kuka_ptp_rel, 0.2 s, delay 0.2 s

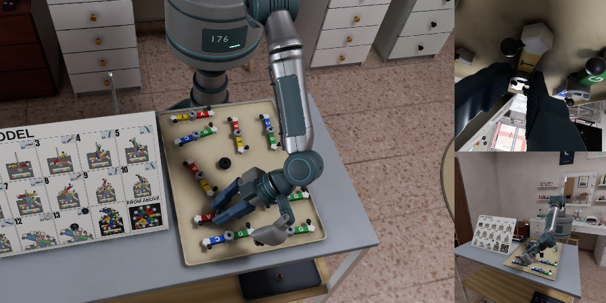R joints -3 81 46 129 -67 -60, 764 -141 25, 0 -72 -70, 100 1 -1, 22. Torso joints 245. Base. Camera 1232 -298 962, -57 19 -80, 21 97 8

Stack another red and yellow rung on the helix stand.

PTP_REL {A1 -0.06, A2 -1.92, A3 2.07, A4 -0.66, A5 0.07, A6 0.74}
GRIP(0.0)
